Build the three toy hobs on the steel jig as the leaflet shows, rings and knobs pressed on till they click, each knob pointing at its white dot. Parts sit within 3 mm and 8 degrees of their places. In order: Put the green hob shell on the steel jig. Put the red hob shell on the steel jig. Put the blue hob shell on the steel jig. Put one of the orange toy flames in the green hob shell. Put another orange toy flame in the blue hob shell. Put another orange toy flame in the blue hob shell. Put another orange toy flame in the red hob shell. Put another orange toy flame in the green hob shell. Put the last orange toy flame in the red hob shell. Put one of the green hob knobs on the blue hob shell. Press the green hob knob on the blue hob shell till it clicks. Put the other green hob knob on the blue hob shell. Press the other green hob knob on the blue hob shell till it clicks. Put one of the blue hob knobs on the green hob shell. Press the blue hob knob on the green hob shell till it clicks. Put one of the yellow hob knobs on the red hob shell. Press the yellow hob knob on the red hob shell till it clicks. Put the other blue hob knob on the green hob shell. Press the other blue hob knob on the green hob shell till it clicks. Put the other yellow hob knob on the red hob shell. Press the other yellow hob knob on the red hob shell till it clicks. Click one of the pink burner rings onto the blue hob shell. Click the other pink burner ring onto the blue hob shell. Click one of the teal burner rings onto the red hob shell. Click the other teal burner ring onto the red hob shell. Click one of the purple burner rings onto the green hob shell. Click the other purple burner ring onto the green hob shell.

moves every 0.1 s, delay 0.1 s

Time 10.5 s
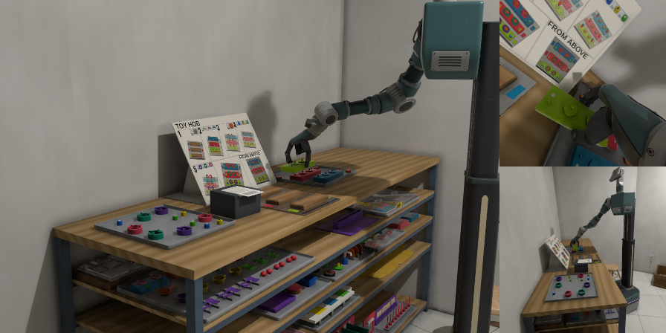C511 R543595764499600500418499557053t515513624i524580625m507581625r490542557l478541551e642534779

R503500443e488519475
R503499443500501499500e487518473
R503499442e486517471
R502499443500501500500e485516468
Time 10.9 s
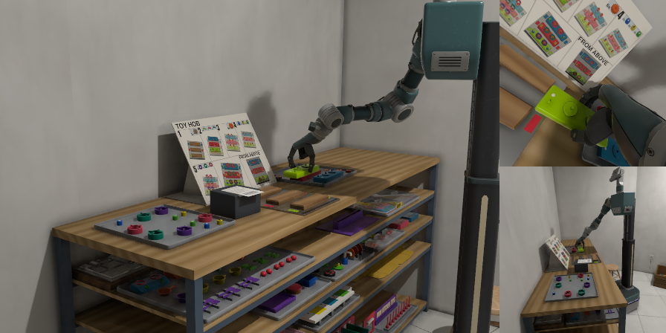C511 R544595740500600500419500558053t515513624i524580625m507581625r490542556l478542551e637542768

R502500443e486515466
R502500443500501500500e485514465
R502500443e485512463
R502500444500501500500e485510462
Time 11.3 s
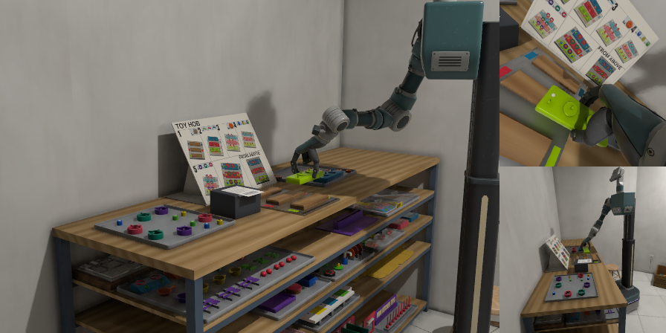C511 R545595716500600500419500559053t515513624i524580625m507581625r490542556l478542551e631549754

R503504446e488508462
R502510451e490506464
R502518467e495504474
R502521483e499503485
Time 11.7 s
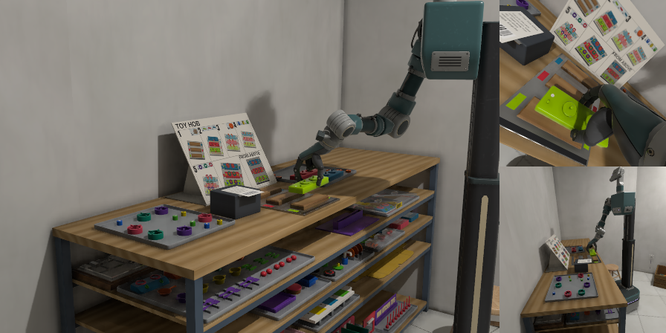C511 R546597693500600500420500560053t515513624i524580625m507581625r490542556l478542551e625553737

R502515494
hold
hold
hold
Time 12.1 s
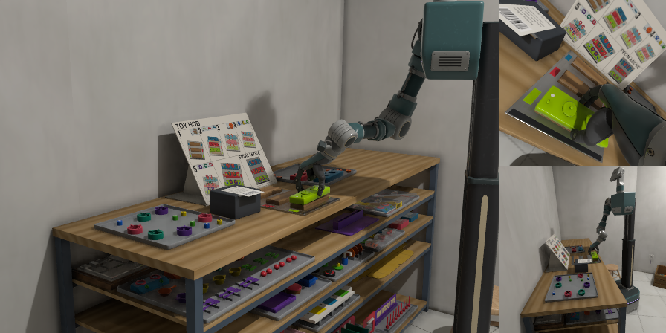C511 R546603689500600500420500560053t515513624i524580625m507581625r490542556l478542551e625554733

hold
hold
R500500500
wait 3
R500501497
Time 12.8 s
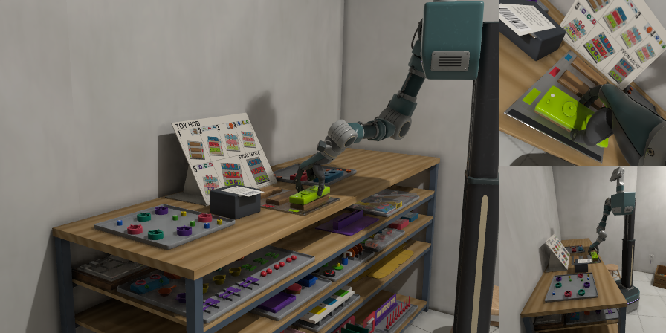C511 R546603689500600500420500560053t515513624i524580625m507581625r490542556l478542551e625554734

R500502496
R500503497
R500504498
R501506499
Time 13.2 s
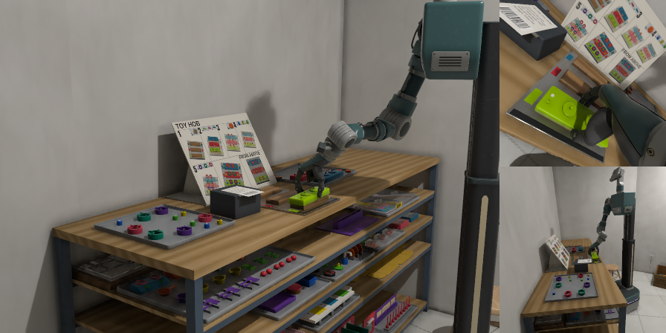C511 R545604688500600500420500560053t515513624i524580625m507581625r490542556l478542551e625554733

R501508499
R501509499t503523496r500501500
R501508499
R501505499
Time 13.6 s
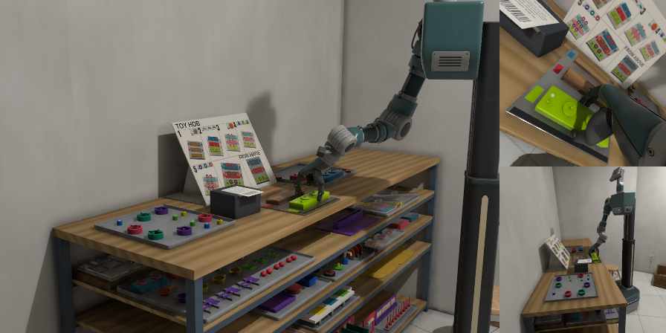C511 R545608688500600500420500560053t515513624i524580625m507580625r490543556l478542551e625554732

hold
hold
R500500499500501500500t501512499i500494500m499494499
Rt500499500i500499500m500499500
Ri500501500m500501500
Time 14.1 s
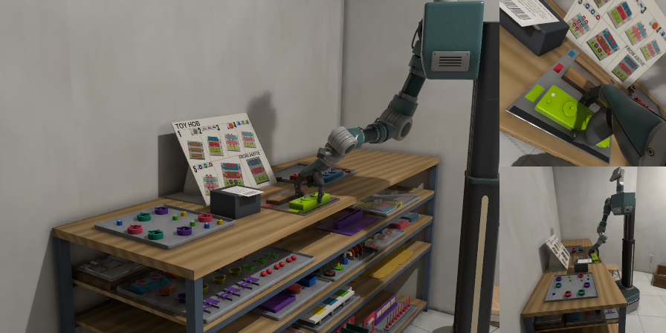C511 R546608688500600500420500560053t515513624i524580625m507581625r490543556l478542551e626554732

Rt500499500i500502500m500502500
R501499499t500499500i500503500m500503500
Rt501498500i500503500m500503500
Rt500494500i500506500m500506500r500498503l500499503
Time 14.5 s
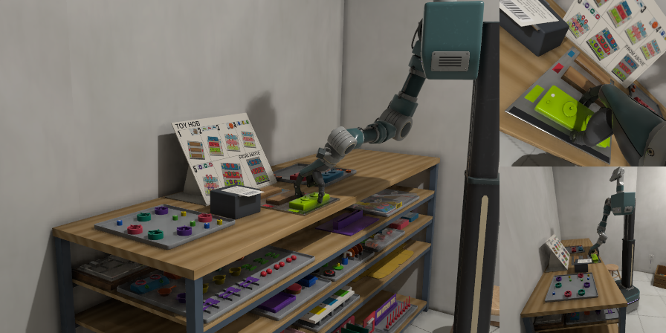C511 R545609688500600500421500561058t515510624i524583625m507583625r490543556l478542551e626554732

R501498499t500495500r500497504
R500487499t500497500i500503500r500498507l501498506
R500475502l500499503
R501471514500499500500r500500504l500500503e499496518
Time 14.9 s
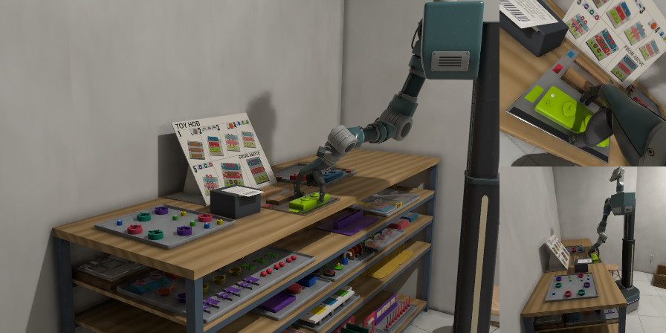C511 R546606688500600500421500561068t515505624i524588626m507588625r490540561l478541554e626554732

R503476529l500500502e503495529
R504486542500499500500r500500502e510494536
R505495550r500500502e515493539
R505499553500499500500l500500501e517491540
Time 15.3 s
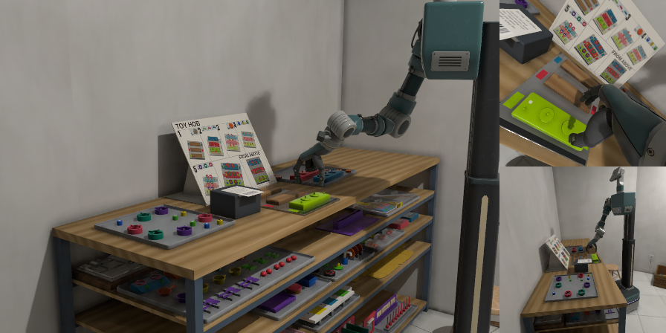C511 R546597700500600500420500560069t515505624i524588626m507589625r490540565l478540558e627552743

R505500553500498500500e518488539
R504500552e518486537
R504500552l501499501e518484536
R505500552500499500500
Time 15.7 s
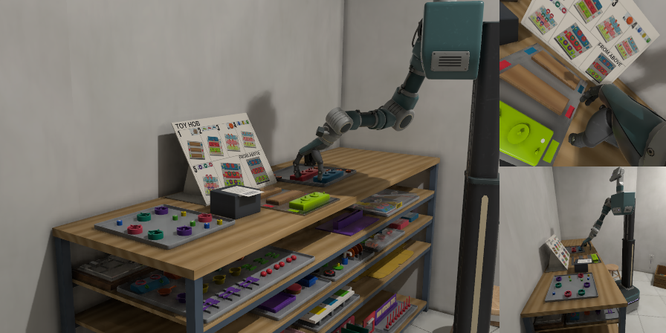C511 R548596723500600500419500558069t515505624i524588626m507589625r490540566l478540559e635547760

R505500553
R505500553500499500500
R505499553
R505499553501499500500e514477528
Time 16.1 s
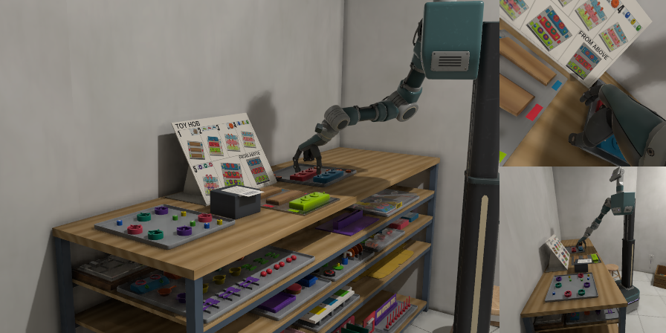C511 R550597746500600500418500557069t515505624i524588626m507589625r490540566l479539560e643540773

R504500553501499500500e513476526
R504500553500499500500e513477523
R505499552500499500500e512478519
R505500551e510479517
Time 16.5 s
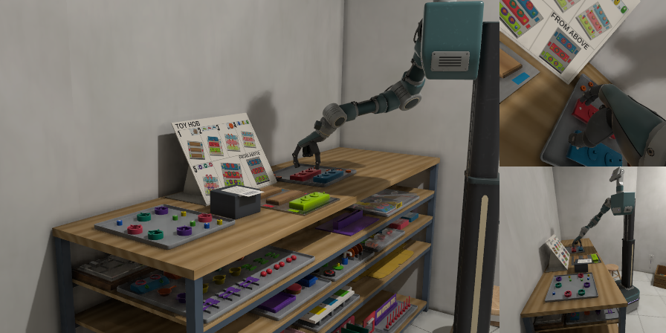C511 R552597769500600500417500555069t515505624i524588626m507589625r490540566l479539560e649530784

R504502548500499500500
R503508536
R503512522
R502509508
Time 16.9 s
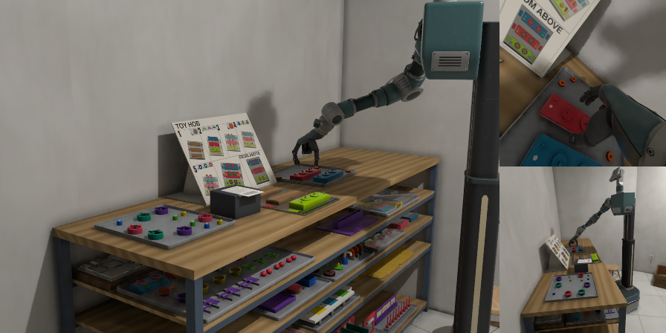C511 R553598789500600500416501554069t515505624i524588626m507589625r490540566l479539560e652523789

R501503501
hold
hold
R501499499
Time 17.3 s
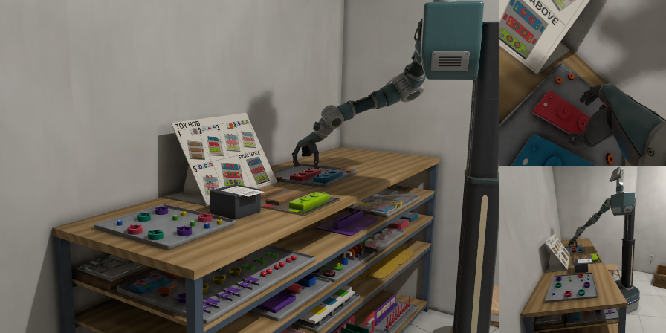C511 R553601792500600500416500554069t515505624i524588626m507589625r490540566l479539560e652524789

hold
Re501502502
Re502504503
Re502505504
R500498499e502505504
Re502506505
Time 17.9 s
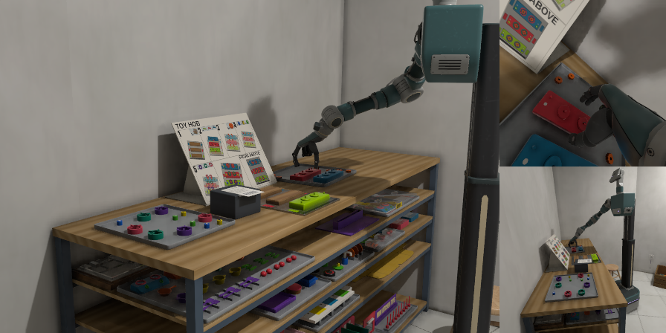C511 R553601792500600500416500554069t515505624i524588626m507589625r490540566l479539560e653525790

Re502507505
Re503509506
R500498499e503509506
Re503510506
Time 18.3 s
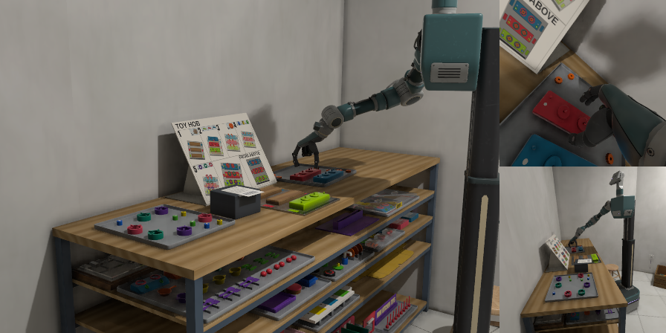C511 R553601792500600500416500554069t515505624i524588626m507589625r490540566l479539560e653528792

Re503510506
Re503511506
Re502511505
Re502511505
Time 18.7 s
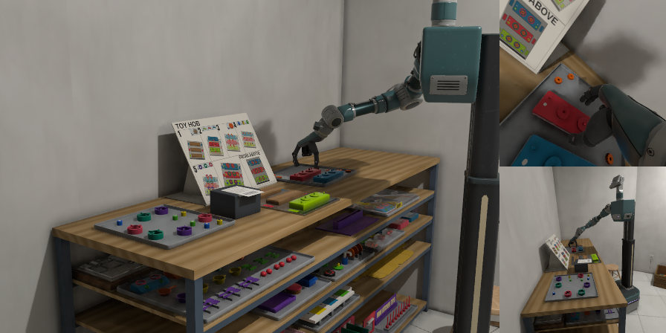C511 R553601792500600500416500554069t515505624i524588626m507589625r490540566l479539560e654533794

Re502511505
Re502512505
Re502512505
Re501513504
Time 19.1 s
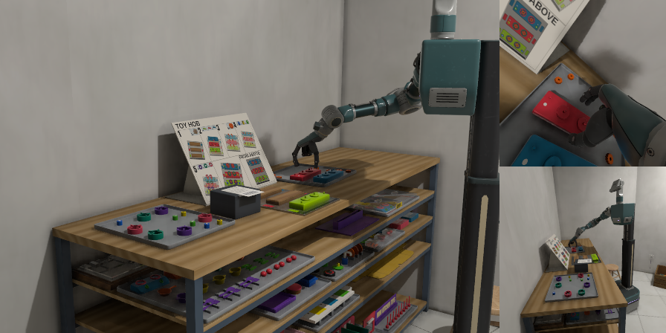C511 R553600792500600500416500554069t515505624i524588626m507589625r490540566l479539560e655538796

Re501512504
R500500499e501512504
Re501511503
Re501510502
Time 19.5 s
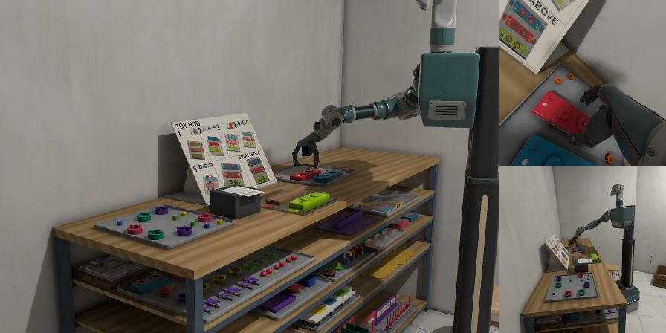C511 R553601792500600500416500554069t515505624i524588626m507589625r490540566l479539560e655544798

Re501508502
Re501507502
Re501506502
hold
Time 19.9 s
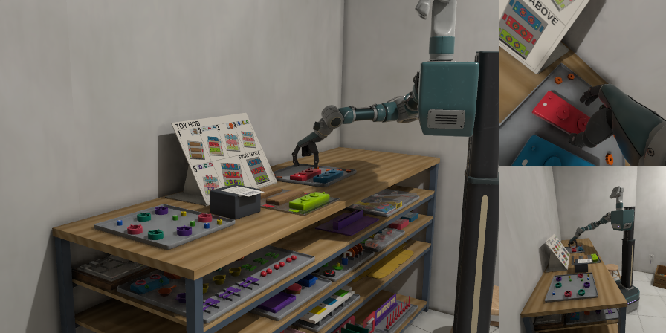C511 R553601792500600500416500554069t515505624i524588626m507589625r490540566l479539560e655547799

Re501503501
hold
hold
hold
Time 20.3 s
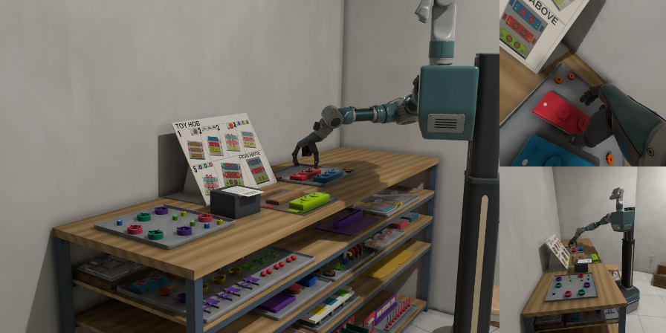C511 R553601792500600500416500554069t515505624i524588626m507589625r490540566l479539560e655549799

hold
R500510499
R500519498
R501522498500501501500
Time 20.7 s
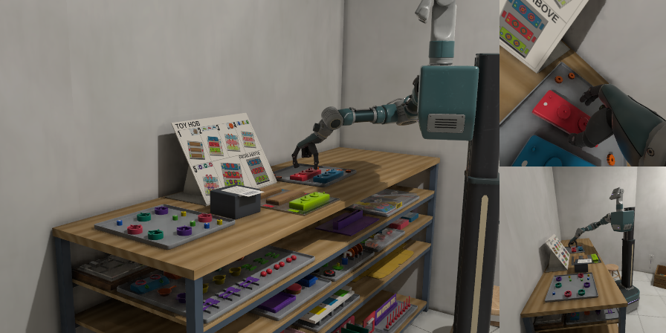C511 R553603792500600500416500554069t515505624i524588626m507589625r490540566l479539560e655550799

R501519498
R501511498
R501504499
hold
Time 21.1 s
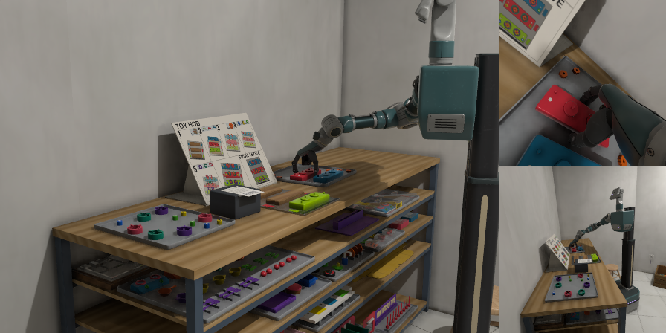C511 R553610792500600500416500555069t515505624i524588626m507589625r490540566l479539560e655553798

hold
Rt500503500i500498500m500497500
Rt500505500i500496500m500495500
Ri500496500m500495500
Rt500504500i500495500m500495500
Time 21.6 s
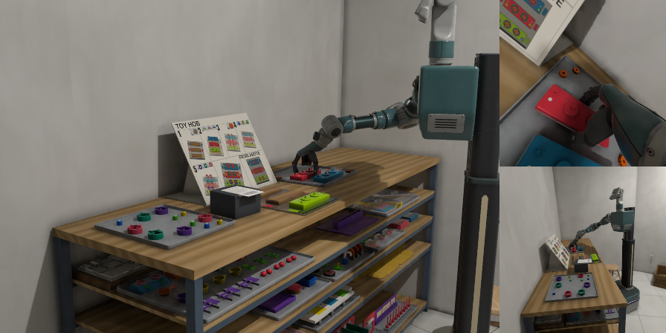C511 R553610792499600500416500555062t515508624i524585626m507585625r490540566l479539560e655553798

Rt500504500i500495500m500495500
Rt500504500i500495500m500495500
Rt500499500i500495500m499500500
Rt500504500i500498500m500498500
Rt500514499i499495500m500494499r500500497l500500498
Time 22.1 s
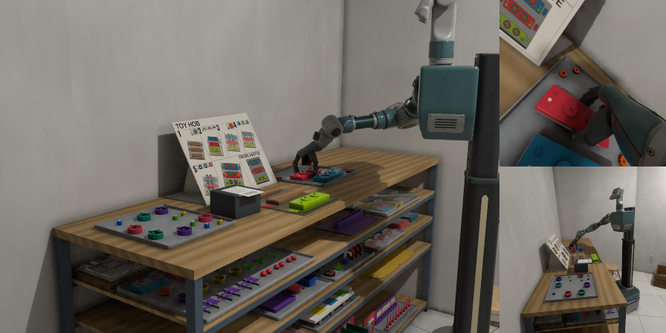C511 R553610792499600500416500555056t515509624i524580626m506581626r490540566l479539560e655553798

Rt501523497i499492499m500490498
R500497498t501523497i499490499r500500497l501500497
R500486499t502523496i499488498m499487497r500500497
R500474498500498500500r500500497l501501497
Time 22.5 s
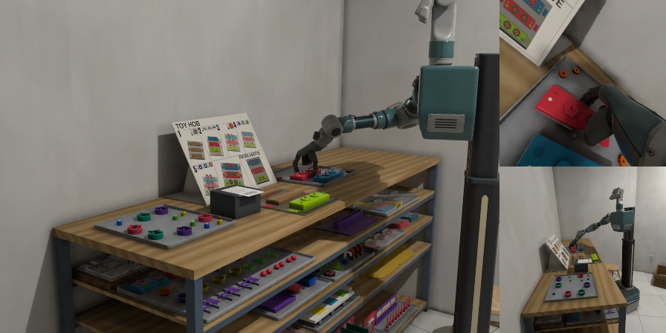C511 R553609792500600500416500555053t515512624i524580626m506580625r490540563l479539557e655553798

R500467494500491500500r500500497
R497467488500484500500m500488497r500500497l500500498
R494476479500476500500t501523496r500500497l500500498
R492488471500469500500
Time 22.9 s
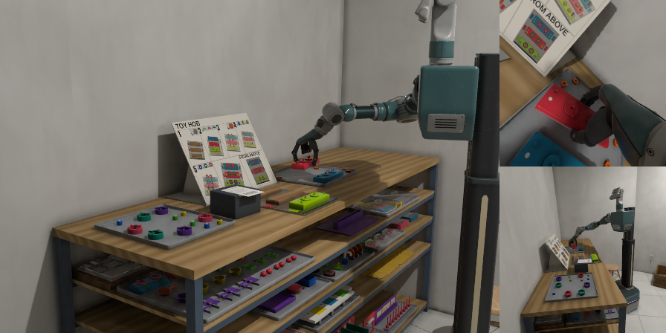C511 R552596789499600500408499540053t516512624i523579625m506579625r491540559l479540554e656547800

R491496466500466500500
R491498465499466500500r499501498l500501499
R491499465499467500500
R491499466499467500500
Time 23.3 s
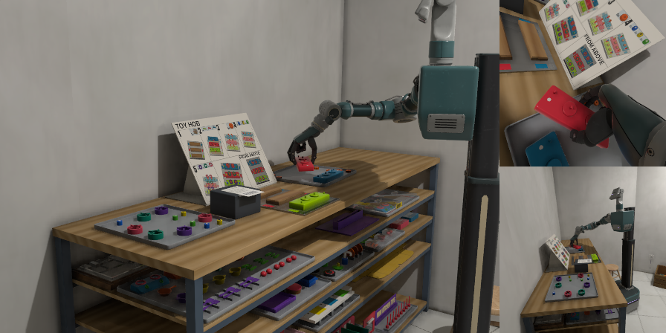C511 R548594775500600500400500492053t516512624i523579625m506579625r490541557l479540552e653547800

R490500466499467500500r500502499l500501499
R490500465500466501500
R491499465500466501500
R492499465500466500500
